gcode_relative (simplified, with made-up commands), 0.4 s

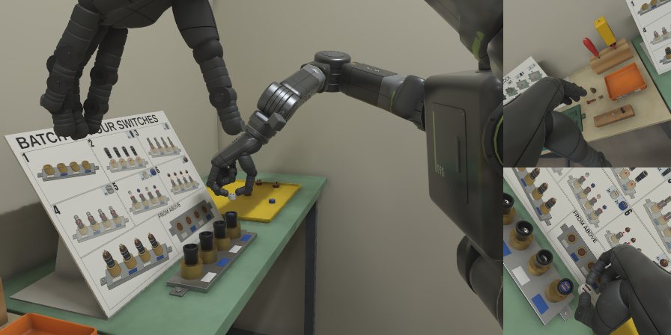R 482 -145 90, 0 0 -100, 98 22 0, 5, tips 18 32 107, 18 60 108, 7 45 63, -10 43 56, -22 42 51. L 439 370 311, 0 0 -100, -100 0 0, 96, tips 15 12 123, 21 -106 124, 4 -106 125, -13 -107 122, -28 -104 102. Base. Camera 324 672 343, 13 -97 -22, -99 -13 -2

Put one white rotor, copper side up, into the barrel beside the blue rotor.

T1 G91 G1 X9.6 Y59.7 Z-11.7 A-0.3 B-0.1 C-5.0 S0.0
T2 G91 G1 X-0.1 Y0.8 Z-0.2
